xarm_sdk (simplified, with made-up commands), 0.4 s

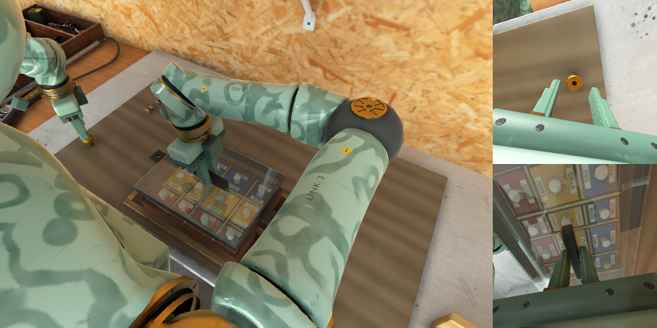R 398 1 124, 0 -18 -98, 100 1 0, 16. L 368 405 74, 0 0 -100, 45 89 0, 47. Base. Camera 114 -270 639, 53 34 -78, 54 -84 0
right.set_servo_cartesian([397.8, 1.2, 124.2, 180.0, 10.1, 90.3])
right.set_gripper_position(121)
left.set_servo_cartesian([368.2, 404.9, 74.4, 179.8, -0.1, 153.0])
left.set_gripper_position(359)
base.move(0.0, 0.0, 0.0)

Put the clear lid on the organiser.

right.set_servo_cartesian([398.0, 0.4, 116.1, 179.9, 10.1, 90.3])
right.set_gripper_position(68)
left.set_servo_cartesian([368.1, 404.8, 74.5, 179.8, -0.1, 153.0])
base.move(-0.1, -0.1, 0.0)
